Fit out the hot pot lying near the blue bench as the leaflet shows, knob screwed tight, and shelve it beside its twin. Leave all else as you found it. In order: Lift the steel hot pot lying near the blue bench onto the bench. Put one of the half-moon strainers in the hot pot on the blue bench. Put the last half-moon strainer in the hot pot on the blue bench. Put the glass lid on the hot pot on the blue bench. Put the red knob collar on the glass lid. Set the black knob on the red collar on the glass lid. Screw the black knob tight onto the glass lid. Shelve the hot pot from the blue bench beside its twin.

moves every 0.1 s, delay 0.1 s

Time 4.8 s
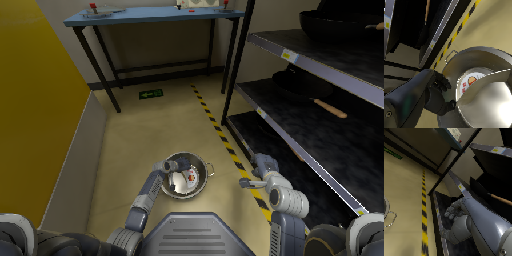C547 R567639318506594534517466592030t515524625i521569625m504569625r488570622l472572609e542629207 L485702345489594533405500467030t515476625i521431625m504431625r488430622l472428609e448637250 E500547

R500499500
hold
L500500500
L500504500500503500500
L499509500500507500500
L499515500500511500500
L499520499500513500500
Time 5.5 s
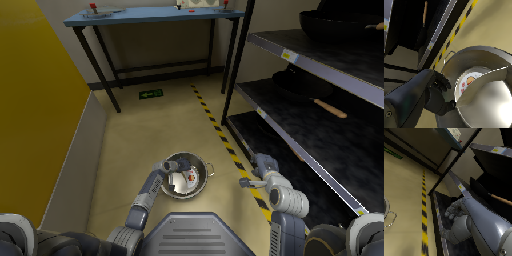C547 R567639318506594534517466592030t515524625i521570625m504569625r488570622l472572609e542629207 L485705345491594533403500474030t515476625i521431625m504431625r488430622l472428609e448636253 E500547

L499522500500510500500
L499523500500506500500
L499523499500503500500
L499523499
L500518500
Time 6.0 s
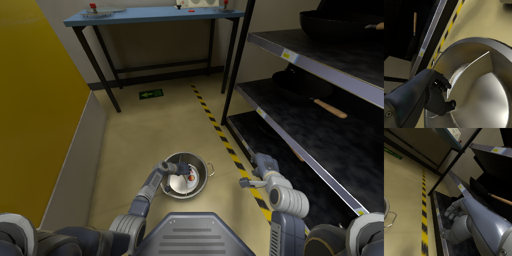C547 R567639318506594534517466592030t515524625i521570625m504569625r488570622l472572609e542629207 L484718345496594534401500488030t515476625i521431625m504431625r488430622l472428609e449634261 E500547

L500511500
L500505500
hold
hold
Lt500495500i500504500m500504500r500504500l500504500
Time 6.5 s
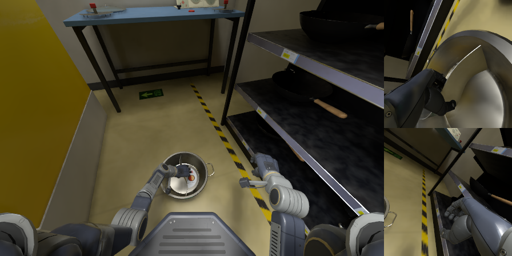C547 R567639318506594534517466592030t515524625i521570625m504569625r488570622l472572609e542629207 L484722345496594534401500488030t515476625i521431625m504431625r488430622l472428609e450633263 E500547

Lm500505500r500505500l500505500
Lt500495500i500505500m500505500r500505500l500505500
Lt500495500i500505500m500505500r500505500l500505500
Lt500496500i500505500m500505500r500505500l500505500
Lt500495500i500505500m500505500r500505500l500505500
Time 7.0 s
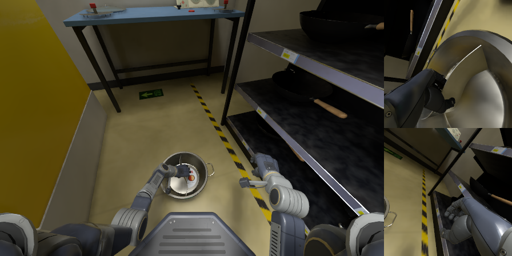C547 R567639318506594534517466592030t515524625i521570625m504569625r488570622l472572609e542629207 L484722345496594534401500488015t515468625i521438625m504439626r488438622l472436609e450633263 E500547

Lt500495500i500505500m500505500r500505500l500505500
Lt500495500i500505500m500505500r500505500l500505500
Lt500495500i500505500m500506500r500505500l500506500
Lt500495500i500500499m500506500r500505500l500506500
Lt500495500r500505500
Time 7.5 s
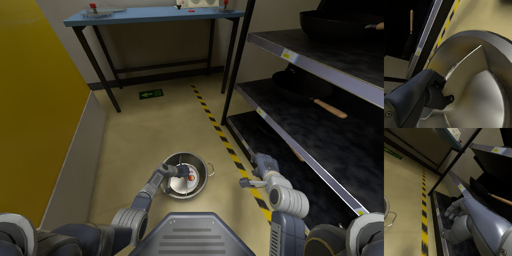C547 R567639318506594534517466592030t515524625i521570625m504569625r488570622l472572609e542629207 L485722345496594534401500488002t515462625i521442626m504447626r488445622l472445609e450633263 E500547

Lt500495498i500506498m500501499r500506500l501505500
Lt501486494i499512497m500503497
Lt501482492i499514496m500504497
Lt501482492m500505497
Lt502478490i499515494m501505497
L500496500t502476489i499517493m501506497
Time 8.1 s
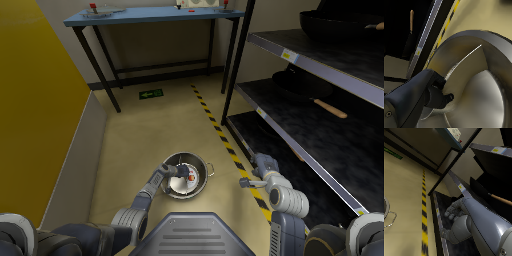C547 R567639318506594534517466592030t515524625i521570625m504569625r488570622l472572609e542629207 L484722345496594534401500487000t516459624i521443626m504448625r488451622l473450609e450633263 E500547

L500491500t502477489
L500482500
L500473499500499500500t501477489
L498464496500497500500m500507496r501505497
L496454492501496500500
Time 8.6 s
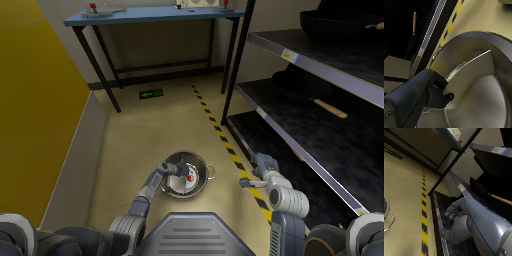C547 R567639318506594534517466592030t515524625i521570625m504569625r488570622l472572609e542629207 L484712343495594533401500486000t518458624i521445626m504447625r487450622l473450609e448636256 E500547

L495448490501495500500
L495446489500494500500t498477489r501503499
L494445489500493500500
L494445488500493500500
L494445488500494500500t496478489
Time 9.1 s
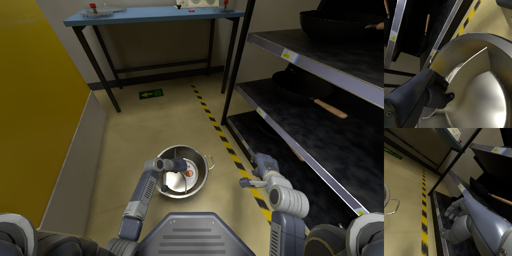C547 R567639318506594534517466592030t515524625i521570625m504569625r488570622l472572609e542629207 L481684337491594532403500474000t519458624i521444626m504449624r488453621l473450609e447637242 E500547

L494445488500494500500
L494445489501493500500
L494445488501493500500t495478490m501505498
L495445488500494500500
L495446488500494500500
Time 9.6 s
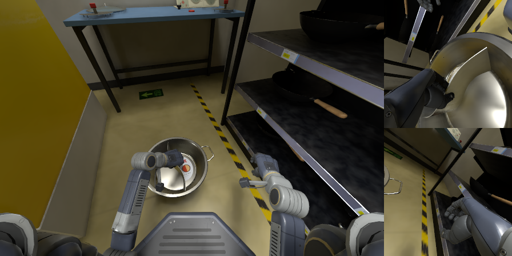C547 R567639318506594534517466592030t515524625i521570625m504569625r488570622l472572609e542629207 L477655330487594531407500463000t519458624i521444626m505449625r488453621l473450609e447637239 E500547

L495448489500494500500t494478489i499517493m500506497
L495454490500495500500
L497465493500496500500
L498477496
L499488498
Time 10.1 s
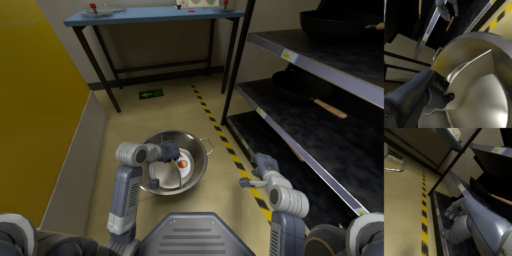C547 R567639318506594534517466592030t515524625i521570625m504569625r488570622l472572609e542629207 L475635325484594530411500455000t519459624i524445626m504449625r488452622l473450609e447637247 E500547

Lt493477489i496514494r500504498
hold
hold
R500499499 Lt493477489i500516493r501504498
R500497499e498497500 L500495499
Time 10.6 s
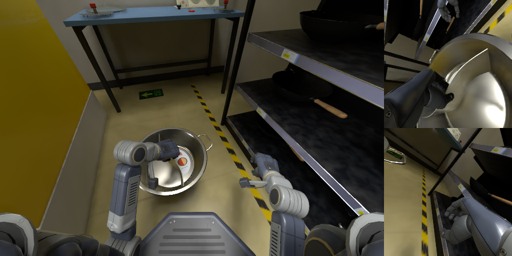C547 R567639318506594534517466592030t515524625i521570625m504569625r488570622l472572609e542629207 L475634325484594530411500455000t518458624i521444626m504449625r488454621l473450609e447637247 E500547

R500493499e498493500 L500491499t493478489r500501500e501493500
R500490500e500490500 L501488499e501490500
R500487500e500487500 L501485499t492477489r501504498e500487500
R500484500e500484500 L500482500i496514494e500484500
R500481499e500481499 L500479500e500481500
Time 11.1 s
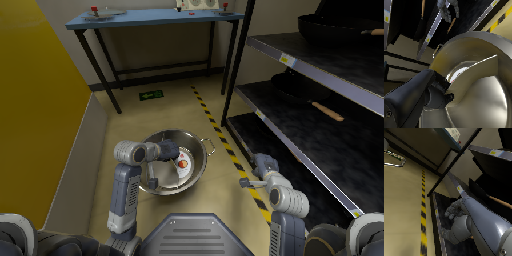C547 R567639318506594534517466592030t515524625i521570625m504569625r488570622l472572609e541629207 L475634325484594530411500455000t517459624i523446625m504449625r487451622l473450609e448637247 E500547

R500479499e500480500 L501477499e500480501
R500476499e500481502 L500474499e500479503
R500473500e501482503 L500471499e501479506
R500475500e501481502 L500473499t493478489i500516493e501479505
R500478499e500480500 L500477499e500480501
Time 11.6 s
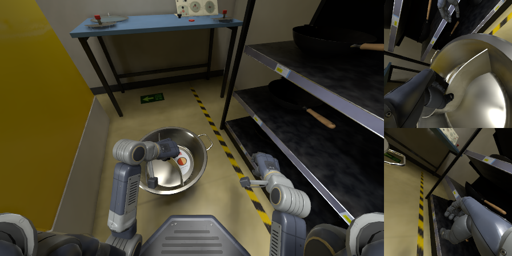C547 R567637318506594534517466592030t515524625i521570625m504569625r488570622l472572609e542629208 L475632325484594530411500455000t517458624i520445626m504449625r488453621l473450609e448637249 E500547

R500480499e500480499 L500479499e499480500
R500480500e500480500 L500478499e500480500
R500480500e500480500 L500477500e500479500
R500479499e500479500 L501477500e500479500
R500478499e500479500 L501477499t492477489r501504498e500479501
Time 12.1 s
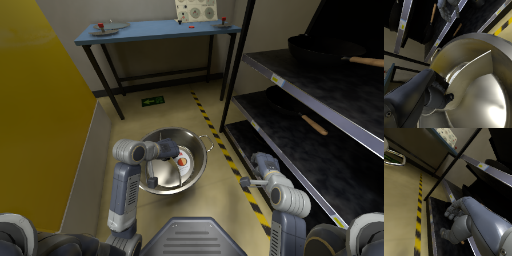C547 R567638318506594533517466592030t515524625i521570625m504569625r488570622l472572609e542629208 L475633325484594530411500455000t517459624i521445626m504449625r488453621l473450609e448637248 E500547

R500478499e500480500 L500476499e500479501
R500479500e500479500 L500477499e500480500
R500479500e500479500 L500477499e500479500
R500477499e500479500 L500476499e500479501
R500478499e500479500 L500476499e500479501
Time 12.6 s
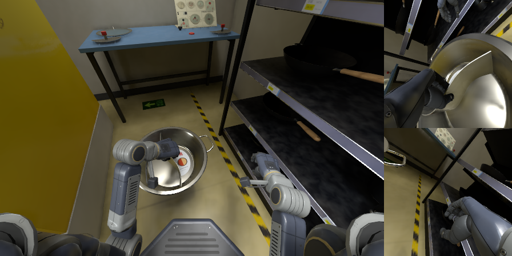C547 R567637318506594534517466592030t515524625i521570625m504569625r488570622l472572609e542629208 L475633325484594530411500455000t517459624i521445626m504449625r488453621l473450609e448637248 E500547

R500478499e500479500 L500476499e500479501
R500479499e500479500 L500477499e500479500
R500478499e500479500 L500476499t491477489e500479501
R500479499e500479500 L500477499e500479500
R500478500e500479500 L500476499e500479501
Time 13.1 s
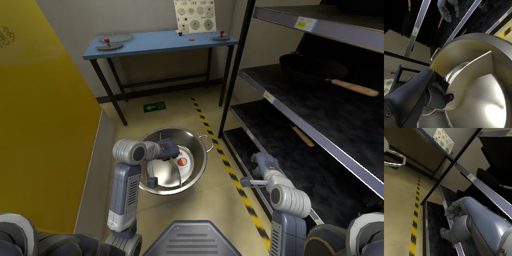C547 R567637318506594534517466592030t515524625i521570625m504569625r488570622l472572609e542629208 L475633325484594530411500455000t516459624i521445626m504449625r488453621l473450609e448637248 E500547

R500478500e500479501 L500475499e500479502
R500479499e500479500 L501476499e500479501
R500479499e500479500 L501477499e501479501
R500478499e500480500 L500477499e501479501
R500477499e501480501 L500476499e500479502
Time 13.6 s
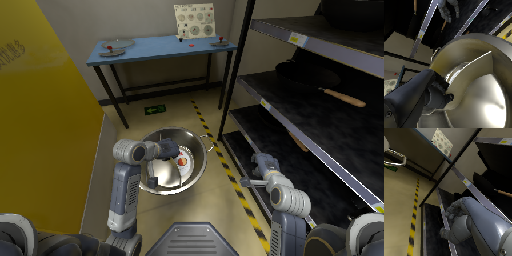C547 R567637318506594533517466592030t515524625i521570625m504569625r488570622l472572609e542629208 L475632325484594530411500455000t516459624i521445626m504449625r488453621l473450609e448637248 E500547

R500479499e500479500 L500478499e500480500
R500480499e500479499 L500478499e500480500
R500479499e500480500 L500476499e500480502
R500479499e500480501 L500476499e500480502
R500480499e500480500 L500478499e500480500
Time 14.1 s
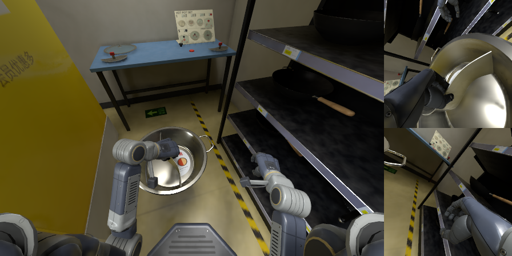C547 R567637318506594534517466592030t515524625i521570625m504569625r488570622l472572609e542629208 L475632325484594530411500455000t516459624i521445626m504449625r488453621l473450609e448637249 E500547

R500480499e500480500 L500478499e500480500
R500478499e500480501 L501477499e500480501
R500478499e500480501 L501476499e500479501
R500479500e500479500 L500477499e500479500
R500479499e500479500 L500477499e500479500
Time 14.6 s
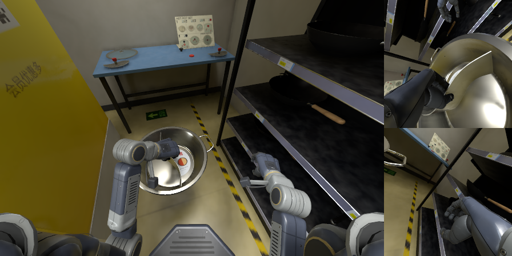C547 R567638318506594534517466592030t515524625i521570625m504569625r488570622l472572609e542629208 L475633325484594530411500455000t516459624i521445626m504449625r488453621l473450609e448637248 E500547

R500480499e500479499 L500478498e500480499
R500482499e500479498 L500480498e500480498
R500485499e499479497 L500483499e499481496
R500489499e499485498 L500486499e500486498
R500492499e500492500 L500490499e500492499
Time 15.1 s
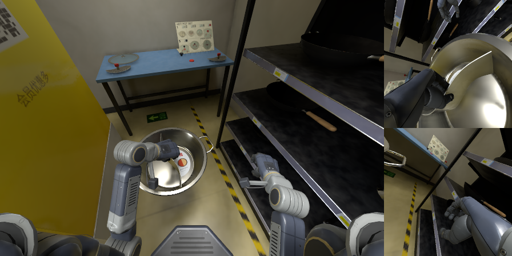C547 R567639318506594534517466592030t515524625i521570625m504569625r488570622l472572609e541629207 L475634325484594530411500455000t516459624i521445626m504449625r488453621l473450609e448637247 E500547

R500494499e500497500 L500493499e500496500
Re500499501 Lm501505497e500499501
hold
hold
hold
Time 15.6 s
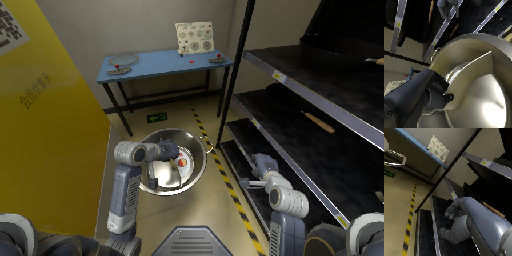C547 R567639318506594534517466592030t515524625i521570625m504569625r488570622l472572609e541629207 L475635325484594530411500455000t516459624i521445626m505448625r488452621l473450609e447637246 E500547

L500496499
R500495499e501496500 L500492499e500496502
R500488499e501490500 L501486499m499504498e500490501
R500482499e500483500 L501480499501499500500e500483501
R500478499e500480501 L500476498e500480502
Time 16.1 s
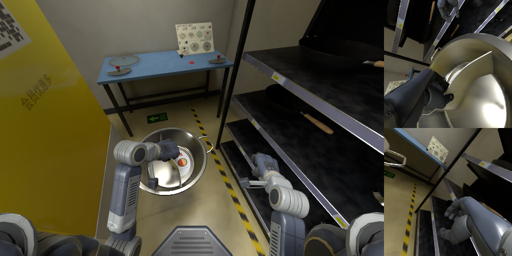C547 R567639318506594534517466592030t515524625i521570625m504569625r488570622l472572609e541629207 L475634325484594530411500454000t516459624i521445626m504448625r488452621l473450609e447637247 E500547

R500474499e501481503 L500472498500500500500m501505498e501479506
R500474499e501481503 L500472499e501479507
R500478499e500480501 L500475499e500479503
R500479499e500479500 L500478499e500479501
R500478499e500480500 L500477498e501479502
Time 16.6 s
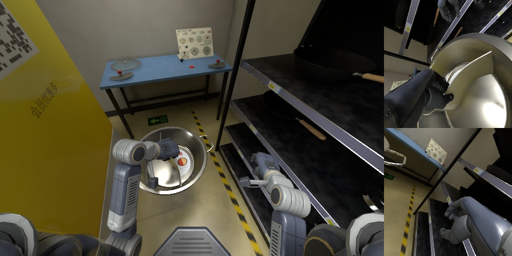C547 R567638318506594533517466592030t515524625i521570625m504569625r488570622l472572609e542629208 L475633325484594530411500454000t516459624i521445626m505448625r488452621l473450609e448637248 E500547

R500478499e500480500 L500476498e501480502
R500479499e500480500 L500477499e500480502
R500480499e500480499 L500479499e500480501
R500480499e500480500 L500478499e500480501
R500479499e500480500 L500477498e500480502
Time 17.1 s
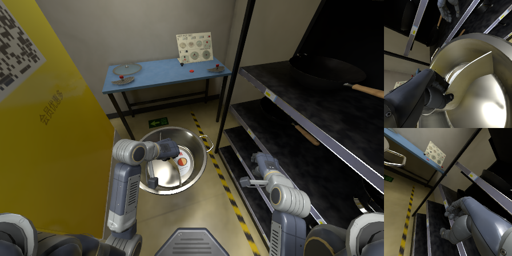C547 R567637318506594534517466592030t515524625i521570625m504569625r488570622l472572609e542629208 L475633325484594530411500454000t516459624i521445626m505448625r488452621l473450609e448637248 E500547

R500479498e500480500 L500477498e500480502
R500480498e500480499 L501479499e500480501
R500484499e499479498 L500482499e500480497
R500491499e499483497 L500489498e500485496
L500495498
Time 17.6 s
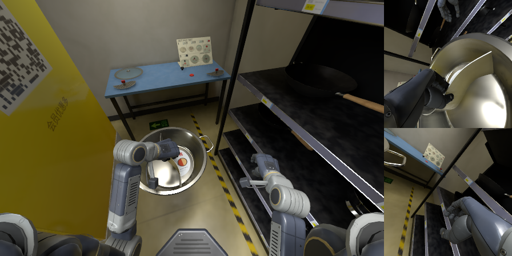C547 R567639318506594534517466592030t515524625i521570625m504569625r488570622l472572609e541629207 L475634325484594530411500454000t516459624i521445626m505448625r488452621l473450609e448637246 E500547

hold
hold
hold
hold
hold
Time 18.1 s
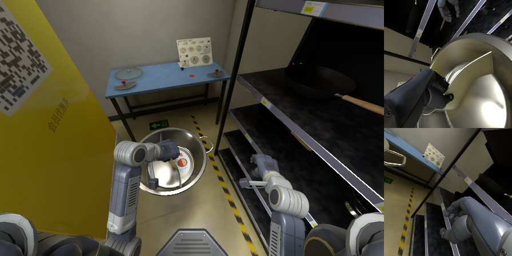C547 R567639318506594534517466592030t515524625i521570625m504569625r488570622l472572609e541629207 L475634325484594530411500454000t516459624i521445626m505448625r488452621l473450609e448637246 E500547

Lr501505497 B503501500
B507502500
B512502501
B516503501
B520505501
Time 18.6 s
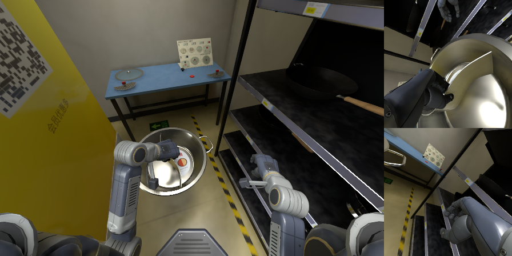C547 R567639318506594534517466592030t515524625i521570625m504569625r488570622l472572609e541629207 L475634325484594530411500454000t516459624i521445626m505449625r487453621l473450609e447637247 E500547

B524506501
B528506501
B531507501
B535508502
B539509502
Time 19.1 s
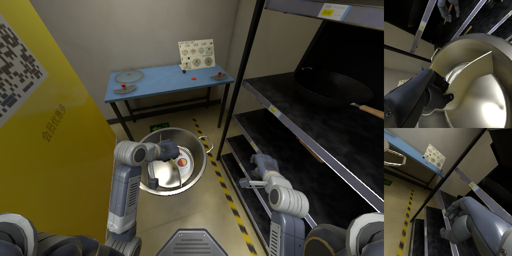C547 R567639318506594534517466592030t515524625i521570625m504569625r488570622l472572609e541629207 L474634325484594530411500454000t516459624i521445626m505449625r487453621l473450609e447637247 E500547

B542509502
B545510502
B548511502
B551511502
B554512503
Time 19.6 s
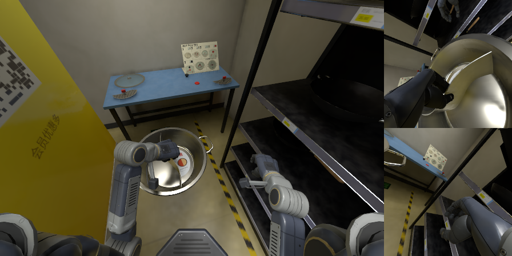C547 R567639318506594534517466592030t515524625i521570625m504569625r488570622l472572609e541629207 L475634325484594530411500454000t516459624i521445626m505449625r487453621l473450609e448637247 E500547

B556513503
B558513503
B560513503
B562514503
B564514503
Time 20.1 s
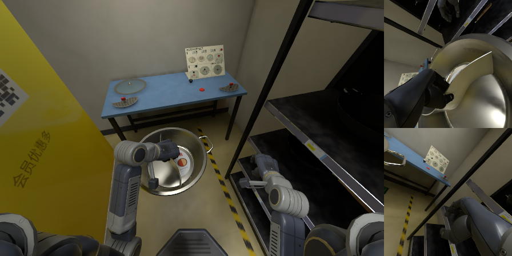C547 R567639318506594534517466592030t515524625i521570625m504569625r488570622l472572609e541629207 L474634325484594530411500454000t516459624i521445626m505449625r487453621l473450609e447637247 E500547

B565515503
B566515503
B566515503
B567515503
B567515503
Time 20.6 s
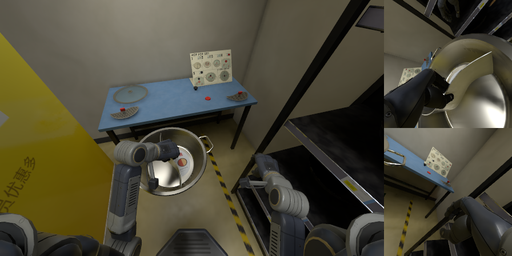C547 R567639318506594534517466592030t515524625i521570625m504569625r488570622l472572609e541629207 L475634325484594530411500454000t516459624i521445626m505449625r487453621l473450609e448637246 E500547

B567515503
B566515503
B566515503
B565515503
B564514503
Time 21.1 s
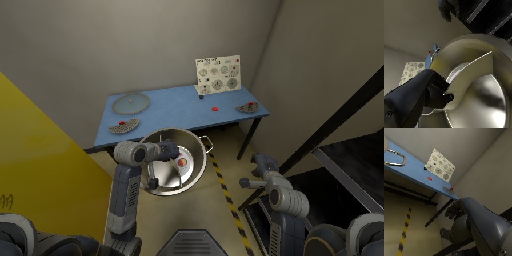C547 R567639318506594534517466592030t515524625i521570625m504569625r488570622l472572609e541629207 L475634325484594530411500454000t516459624i521445626m505449625r487453621l473450609e448637246 E500547

B562514503
B561514503
B559513503
B557513503
B555512503
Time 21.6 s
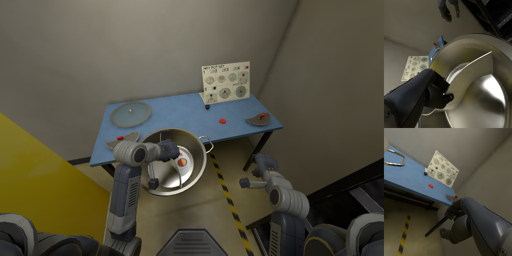C547 R567639317506594533517466592030t515524625i521570625m504569625r488570622l472572609e541629206 L475634325484594530411500454000t516459624i521445626m505449625r487453621l473450609e448637246 E500547

B552512502
B549511502
B546510502
B543510502
B540509502
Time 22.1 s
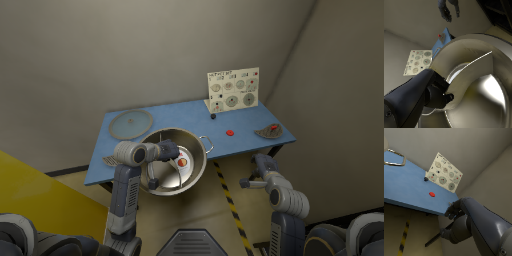C547 R567639317506594533517466592030t515524625i521570625m504569625r488570622l472572609e541629206 L475634325484594530411500454000t516459624i521445626m505449625r487453621l473450609e447637246 E500547

B536508502
B532507502
L501497498 B529507501
R500499498 B525506501
B521505501
